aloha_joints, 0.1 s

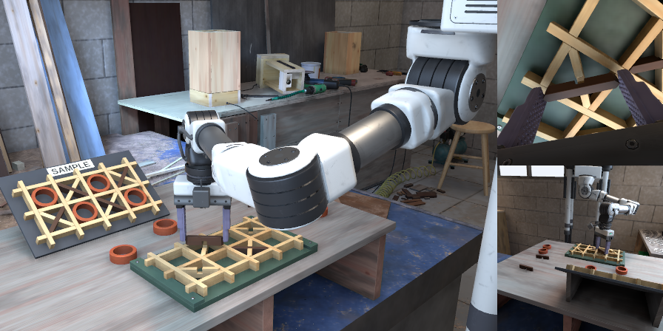R joints -76 76 97 117 105 90 18, 649 108 57, 0 -1 -100, -87 -49 0, 76. Torso joints 657. Base. Camera 91 888 515, 48 -82 -31, -86 -51 1
[-1.319, 1.324, 1.688, 2.049, 1.839, 1.576, 0.319, 0.69, 0.657, 0.000, 0.000, 0.000]

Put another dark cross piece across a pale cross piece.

[-1.319, 1.321, 1.693, 2.047, 1.843, 1.573, 0.320, 0.60, 0.657, 0.000, 0.000, 0.000]
